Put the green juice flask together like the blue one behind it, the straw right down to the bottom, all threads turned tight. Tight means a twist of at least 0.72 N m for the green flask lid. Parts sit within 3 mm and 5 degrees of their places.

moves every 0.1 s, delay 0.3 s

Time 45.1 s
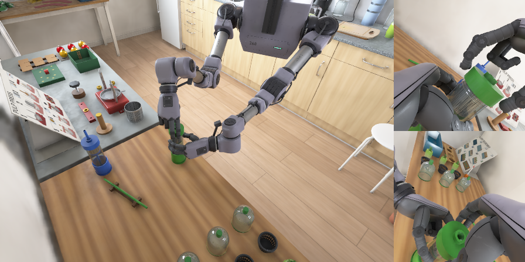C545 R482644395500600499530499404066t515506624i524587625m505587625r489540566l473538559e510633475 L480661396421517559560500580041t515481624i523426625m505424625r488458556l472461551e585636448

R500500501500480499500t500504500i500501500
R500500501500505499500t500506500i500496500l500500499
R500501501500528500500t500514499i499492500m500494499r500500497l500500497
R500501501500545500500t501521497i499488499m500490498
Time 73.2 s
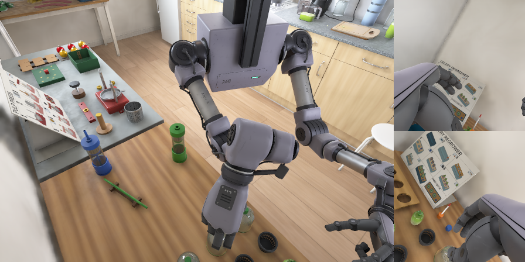C545 R518626293500600499458499409025t515527624i522567625m505567625r489540566l473538559e527638368 L586636288403524490498534594084t515503624i525404625m505404625r489460566l473462559e612648393

R494501495500499499500
R485502490500497498500
R471503482499494496500
R460504477499493494500
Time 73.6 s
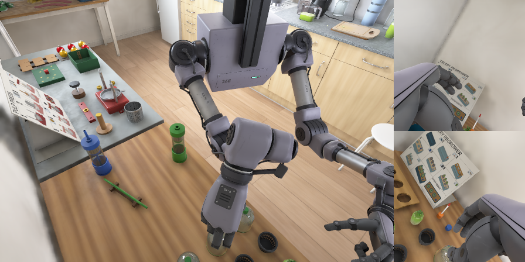C545 R518626293501600499458499409025t515527624i522567625m505567625r489540566l473538559e526638368 L586635288403524490498534594084t515503624i525404625m505404625r489460566l473462559e611648393

R452504476500492492500
R448503478501491491500
R444503484502492490500
R442505493503493490500
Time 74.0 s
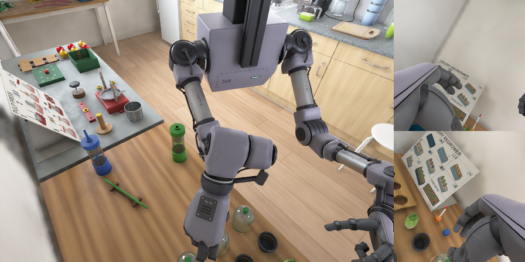C545 R506627285507600499465501406025t515527624i522567625m505567625r489540566l473538559e507639361 L586635288403524490498534594084t515503624i525404625m505404625r489460566l473462559e611648393

R445508505504495491500
R448512516504497493500
R456518526503500497500
R462523534502502500500
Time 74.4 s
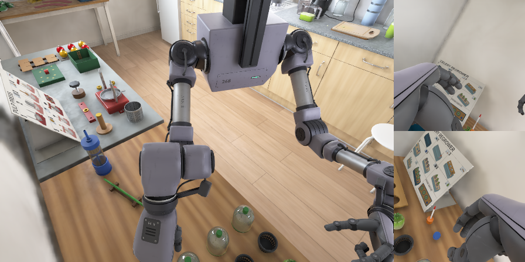C545 R484629280520598504477509403025t515527624i522567625m505567625r489540566l473538559e476639359 L586635288403524490498534594084t515503624i525404625m505404625r489460566l473462559e612648393

R473528539502504503500
R480531542502506506500
R486533542501507508500
R488534543501508509500
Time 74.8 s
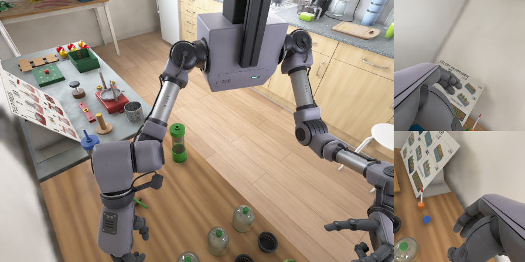C545 R467637292523597508476513404025t515527624i522567625m505567625r489540566l473538559e450644374 L586635288403524490498534594084t515503624i525404625m505404625r489460566l473462559e612648393

R490536544501508509500
R491536543500508508500
R492537542499508508500
R492537541499508507500
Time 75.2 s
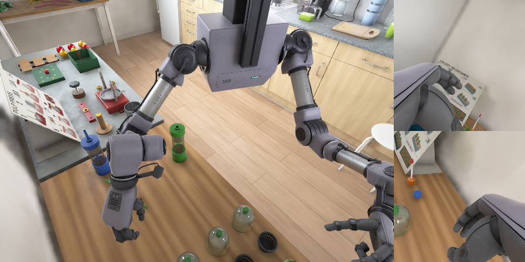C545 R461651310512599507465511407025t515527624i522567625m505567625r489540566l473538559e435648394 L586635288403524490499534594084t515503624i525404625m505404625r489460566l473462559e612648393

R493538539498508506500
R493535535497508505500
R495528527498506503500
R496519518498504501500
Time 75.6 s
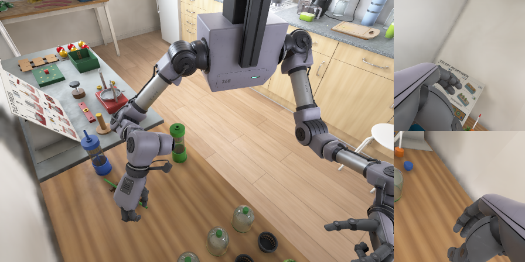C545 R457666327502600504453505412025t515527624i522567625m505567625r489540566l473538559e427649414 L586635288403524490499534594084t515503624i525404625m505404625r489460566l473462559e612648393

R497509508499502501500
hold
hold
hold
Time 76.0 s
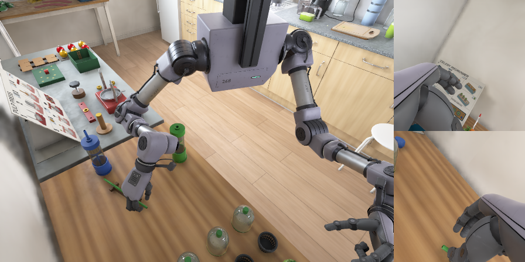C545 R455676337499600501447500415025t515527624i522567625m505567625r489540566l473538559e427651426 L586635288403524490498534594084t515503624i525404625m505404625r489460566l473462559e612648393

R500504500
R500509500
R501515501500500499500
R500518501t500502500m500499500
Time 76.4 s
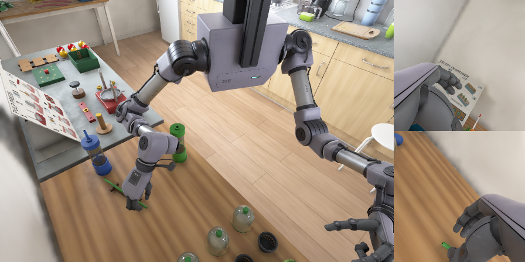C545 R455676337498600501446500416025t515527624i522567625m505567625r489540566l473538559e429652426 L585635288403524490498534594084t515503624i525404625m505404625r489460566l473462559e612648393

R500516501t500503500i500497500m500497500
R500510501t501505499i500499500m500499500r500500499
R500505500t500501500i500501500r500499500
Rt500501500i500498500m500499500r500499500
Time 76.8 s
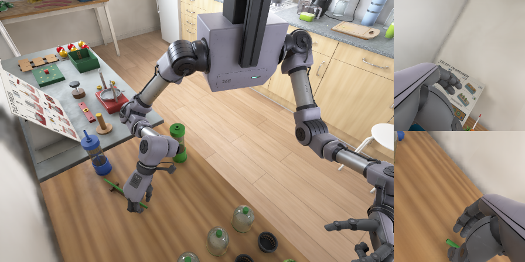C545 R455683337499600501446500416024t515528624i522567625m505566625r489540566l473538559e433657429 L585635288403524490498534594084t515503624i525404625m505404625r489460566l473462559e612648393

Rt500504499m500498500r500500499
Rt500500501i500501500m500500501r500501500
Rt500502500i500499500m500497500
Rt500502500i500497500m500495500r500500501
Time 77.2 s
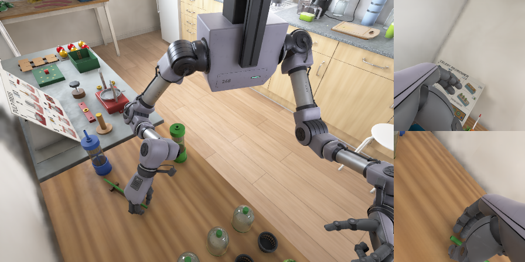C545 R455684337499600501446500416019t515531624i522565625m505565625r489539566l473538559e434658430 L586635288403524490498534594084t515503624i525404625m505404625r489460566l473462559e612648393

Rt500504500m500495500
Ri500496500m500495500
Rt500503500i500496500m500495500
Rt500504500i500496500m500495500
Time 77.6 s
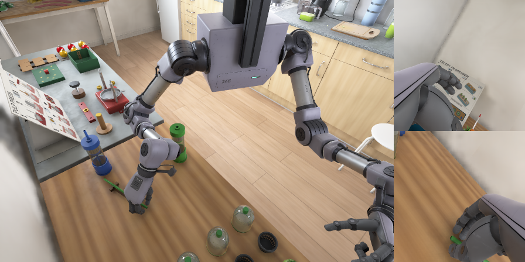C545 R455684337499600501446500416013t515533624i522563625m505560625r489540566l473538559e434658430 L586635288403524490498534594084t515503624i525404625m505404625r489460566l473462559e612648393

Rt500504500i500496500m500497500
Rt500499500i500496500m500500499
Ri500496500
Rt500507498i500499499m500496498
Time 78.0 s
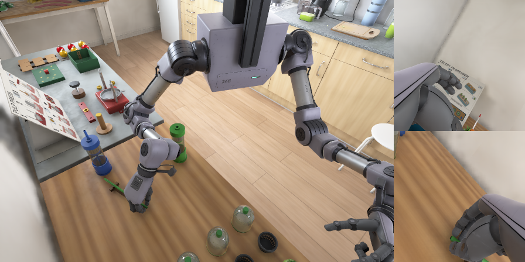C545 R455684337499600501446500416006t515536625i521558625m505556626r489540566l473538559e434658430 L586635288403524490498534594084t515503624i525404625m505404625r489460566l473462559e612648393

Rt501516495i500497498m500493497r500500497l500500498
Rt502522492i500494497m500490496
Rt503520492i499491496m500489495r500500497l500500497
Rr500500497
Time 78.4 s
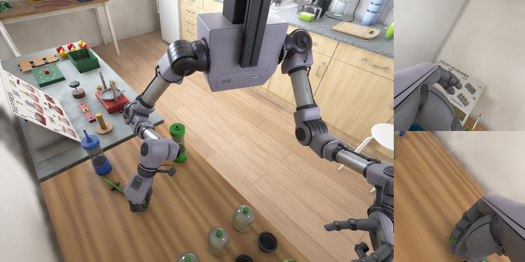C545 R455684337499600501446500416004t515537624i521556625m505555625r489540566l473538559e434658430 L586635288403524490498534594084t515503624i525404625m505404625r489460566l473462559e612648393

Rt502518493r500500497l500500498
Rr500500497l500500498
Rr500501497l500500498
hold
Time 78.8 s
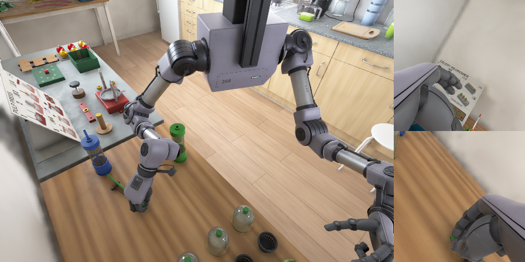C545 R455684337499600501446500416002t515539624i521557625m505555625r489540562l473538556e434658430 L586635288403524490498534594084t515503624i525404625m505404625r489460566l473462559e612648393

R500499500r500501498l500501498
R500496500
R500491500r500501498l500501498
R503482498500499499500
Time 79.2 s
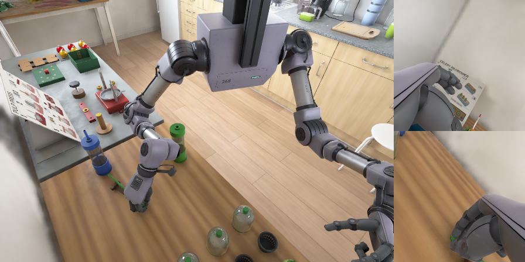C545 R455684337499600501446500416002t515539624i521556625m505555625r488541558l473538554e434657430 L586635288403524490498534594084t515503624i525404625m505404625r489460566l473462559e612648393

R507472495501498498500
R514463490502496496500i499491497r500501499l500501499
R521458487503494494500
R526456485503492491500
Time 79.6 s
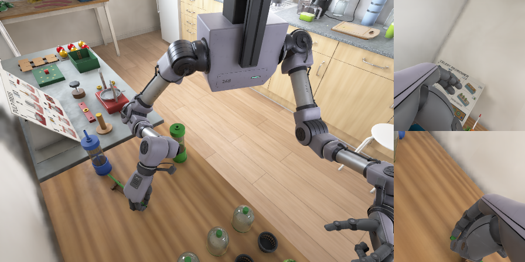C545 R456679337500600501447501415002t515539624i521556625m505555625r488542556l473539551e430654426 L586635288403524490498534594084t515503624i525404625m505404625r489460566l473462559e612648393

R530457484502491489500
R531457485501490488500
R533457485500490487500
R533456487500491487500
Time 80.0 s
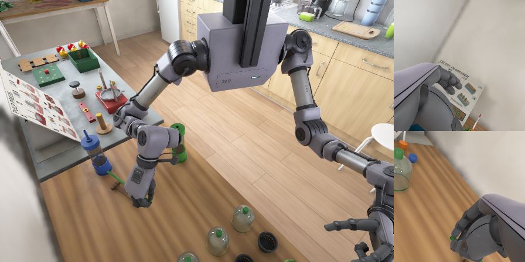C545 R465662332509599505455508411002t515539624i521557625m505555625r488543555l472540551e428649410 L586635288403524490498534594084t515503624i525404625m505404625r489460566l473462559e612648393

R534456489499491486500
R535456492499491485500
R532456495498492486500
R532455498498493485500
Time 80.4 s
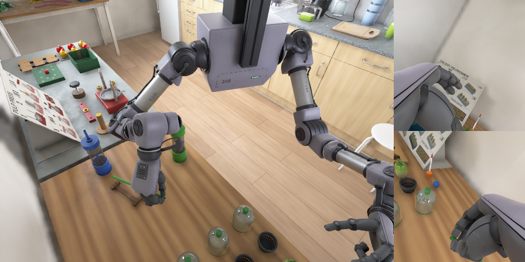C545 R479644326526596507470515406002t515539624i521557625m505555625r488543555l472540551e433646394 L585635288403524490498534594084t515503624i525404625m505404625r489460566l473462559e611648393

R533454499498493485500
R531455501499493485500
R531453503498493485500m500489494
R529453505498493485500
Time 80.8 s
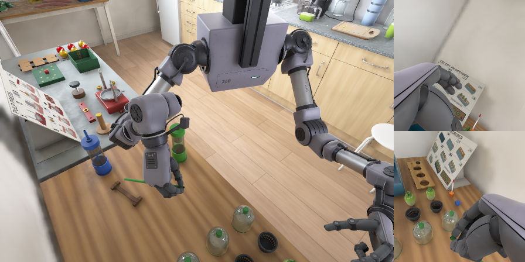C545 R493625324544589508484517403002t515539624i521557625m505555625r488543555l472540551e437640381 L586635288403524490498534594084t515503624i525404625m505404625r489460566l473462559e612648393

R529453505499494485500
R529454506499494486500
R530453507499494485500
R529453508499494485500
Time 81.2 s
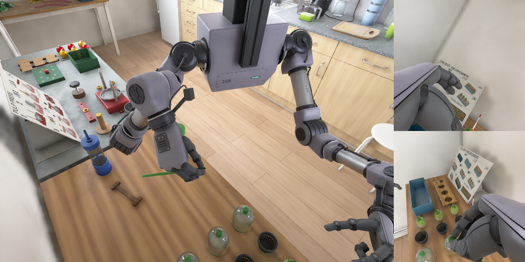C545 R506606326560579511498516401002t515539624i521557625m505555625r488543555l472540551e443634370 L585635288403524490498534594084t515503624i525404625m505404625r489460566l473462559e611648393

R528453508500495485500
R527453508500495486500
R528452509500495485500
R527453509500495486500
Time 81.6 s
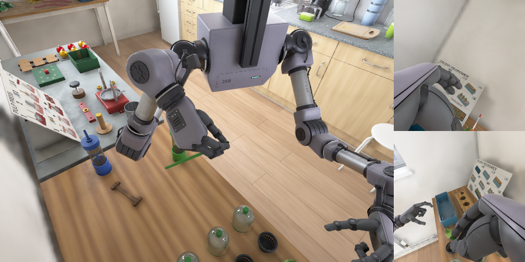C545 R518586329574566516509514401002t515539624i521557625m505555625r488543555l472540551e455628359 L585635288403524490498534594084t515503624i525404625m505404625r489460566l473462559e611648393

R527453509500495486500
R526455509500495486500
R524458509501496487500t502517494m500488494
R519468507501497491500
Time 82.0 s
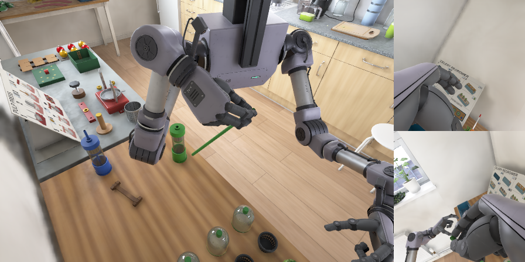C545 R530566333584550522519512402002t515539624i521557625m505555625r488543555l472540551e471620350 L585635288403524490498534594084t515503624i525404625m505404625r489460566l473462559e611648393

R513478505501498494500
R506490502
R502497501500500498500
R500500500
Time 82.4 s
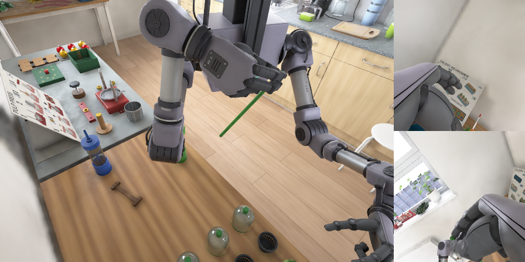C545 R539550336589537527525509404002t515538624i521556625m505554625r488543555l472540551e483613346 L586635288403524490498534594084t515503624i525404625m505404625r489460566l473462559e611648393

hold
B499500499
B496499494
B491498483
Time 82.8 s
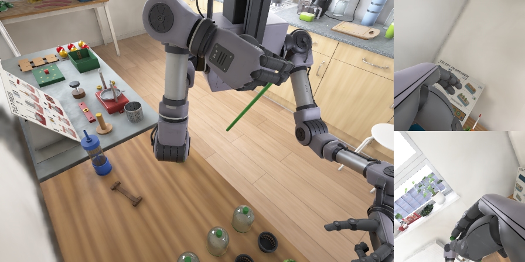C545 R540548337590534527526509404002t515538624i521556625m505554625r488543555l472540551e484613346 L586635288403524490498534594084t515503624i525404625m505404625r489460566l473462559e612648393

B485497469
B479496456
B473495446
B468494437
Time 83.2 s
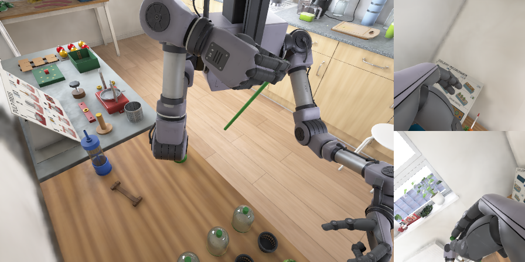C545 R536548339591534525523509403002t515538624i521556625m505554625r488543555l472540551e478613352 L580635289403524493501534594084t515503624i525404625m505404625r489460566l473462559e607648393

B463493429
B461493424
B459493418
B458493417
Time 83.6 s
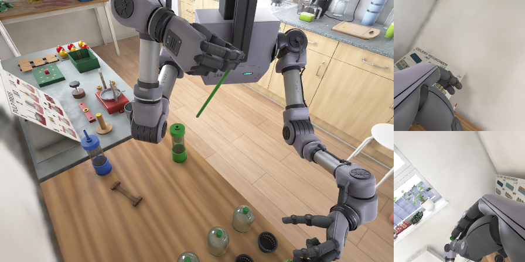C545 R513548352593534510507509401002t515538624i521556625m505554625r488543555l472540551e456613376 L548635296403524508516534593084t515503624i525404625m505404625r489460566l473462559e591648394

Rt501518493 B459493418
B460494422
B463494427
B467494435
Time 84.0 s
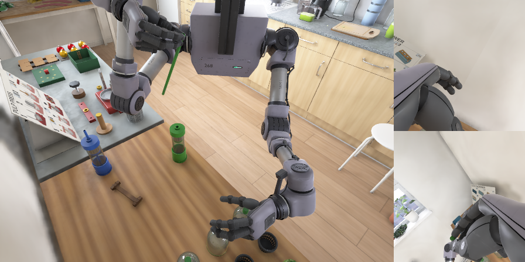C545 R484548377593534488484509402002t515538624i521556625m505554625r488543555l472540551e435613414 L506635314408524530537534586084t515503624i525404625m505404625r489460566l473462559e570648400

B472495444
B478496455
B483497466
B490498479
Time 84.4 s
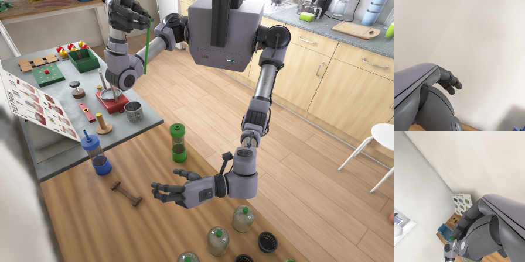C545 R465548404589534470465509407002t515538624i521556625m505554625r488543555l472540551e424613448 L473636338416524548554534577084t515503624i525404625m505404625r489460566l473462559e554648409

hold
R500500499500499500500
hold
R500500500
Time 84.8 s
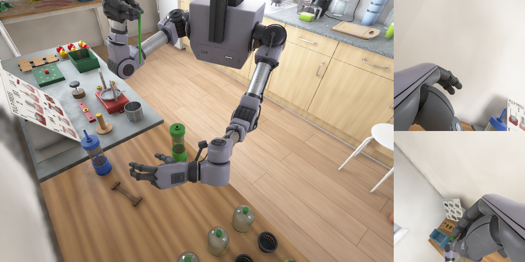C545 R458548417586534462457509410002t515538624i521556625m505554625r488543555l472540551e422613460 L461636350420524555560534572084t515503624i525404625m505404625r489460566l473462559e549648412

hold
hold
R501501499
R504505496499499499500
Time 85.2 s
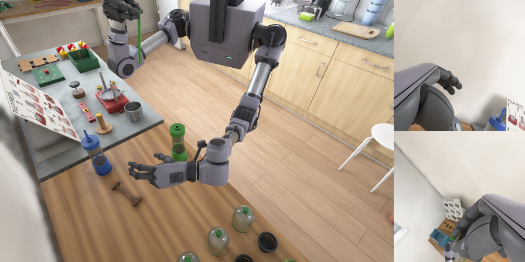C545 R458548416586534463458509410002t515538624i521556625m505554625r488543555l472540551e422613460 L461635350420524555560534572084t515503624i525404625m505404625r489460566l473462559e549648412

R508511492497497498500
R515521486494495497500
R522530481492494495500
R526536477491493493500
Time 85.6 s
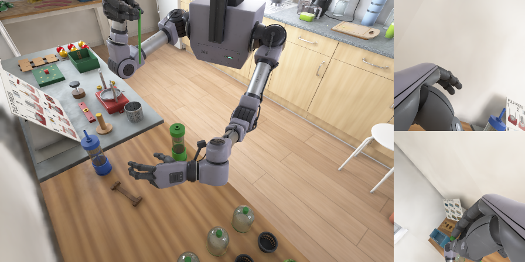C545 R459549415587533463458508409002t515538624i521556625m505554625r488543555l472540551e424616459 L461635350420524555560534572084t515503624i525404625m505404625r489460566l473462559e549648412

R527537477490493493500
R526539478490492492500
R525541479490492491500
R521542481490493491500
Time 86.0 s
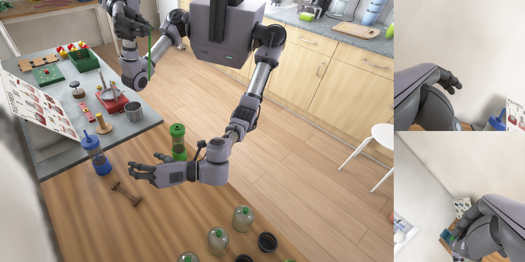C545 R468561407592523468467501405002t515538624i521556625m505554625r488543555l472540551e442636456 L461635350420524555560534572084t515503624i525404625m505404625r489460566l473462559e549648412

R518540484490494491500
R513532490493495492500
R508521494495497495500
R503510497
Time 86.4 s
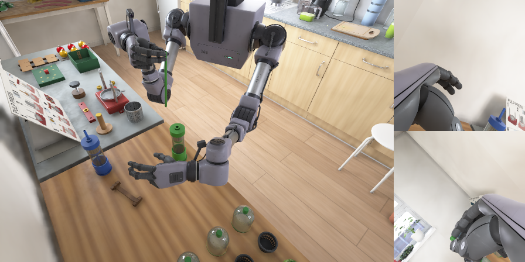C545 R478577399597507476477490403002t515538624i521556625m505554625r488543555l472540551e465653462 L461635350420524555560534572084t515503624i525404625m505404625r489460566l473462559e549648412

R501503499499500499500
hold
hold
R500503499
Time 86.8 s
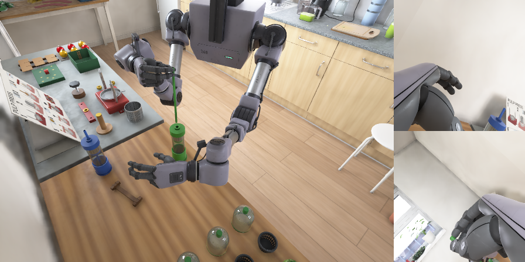C545 R481584397598500479480485403002t515538624i521556625m505554625r488543555l472540551e470658466 L461635350420524555560534572084t515503624i525404625m505404625r489460566l473462559e549648412

R500507499t500517493m500489493
R501509499
R501509500
R500508499
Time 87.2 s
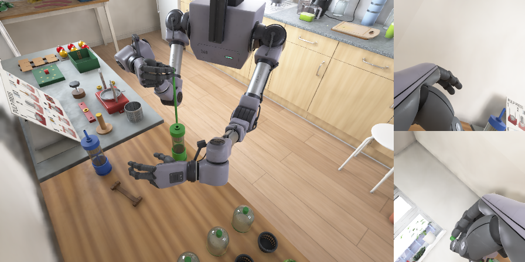C545 R481585397598499479479485403002t515538624i521556625m505554625r488543555l472540551e471658467 L461635350420524555560534572084t515503624i525404625m505404625r489460566l473462559e549648412

R500508500
R500508500
R500507500
hold
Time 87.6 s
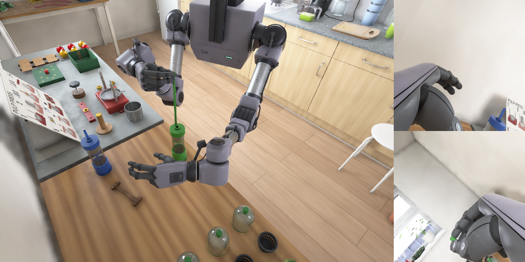C545 R481589397598499479479485403002t515538624i521556625m505553624r488543555l472540551e472660469 L461635350420524555560534572084t515503624i525404625m505404625r489460566l473462559e549648412

R500504500
hold
hold
R499499499
